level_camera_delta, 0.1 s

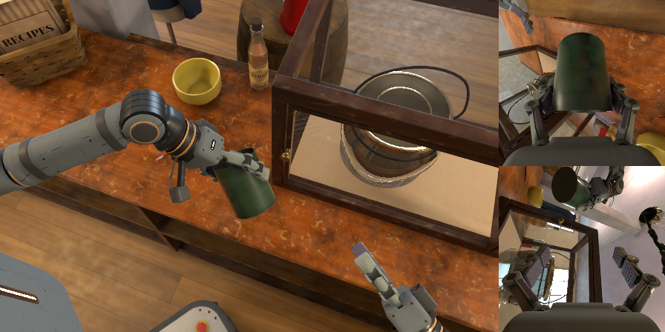R 147 656 170, -58 -23 78, -16 -90 -39, 106. L -43 665 313, 61 79 -8, -77 61 19, 81. Camera 878, -5 89 45, 100 5 0

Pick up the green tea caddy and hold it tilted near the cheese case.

R490500505507497490500 L550477467490514480490
